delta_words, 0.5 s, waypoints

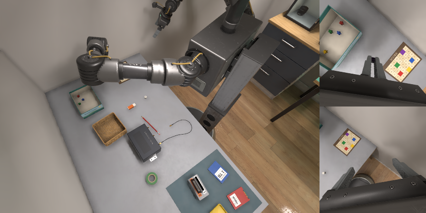R 4 697 998, -45 89 12, 10 -8 99, 110. L -340 834 704, -25 96 15, 48 -1 87, 10. Base. Camera 969, 4 87 50, 100 -4 0

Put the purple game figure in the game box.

R right 0 L left 93 down 17 near 103 ccw 17 tipleft 1 close 2 B500500500
